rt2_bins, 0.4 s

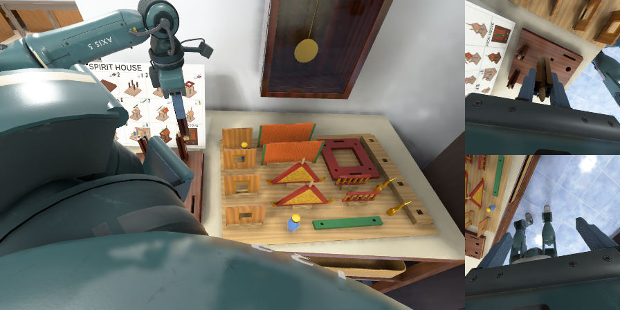R 382 -165 455, 0 0 -100, 0 -100 0, 110. L 281 488 287, 1 0 -100, -46 -89 0, 24. Base. Head 49 49. Camera 80 60 630, 44 50 -75, 75 -66 0

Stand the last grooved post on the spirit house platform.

0 128 128 128 128 128 128 0 128 128 128 128 128 128 255 116 138 134 128 128
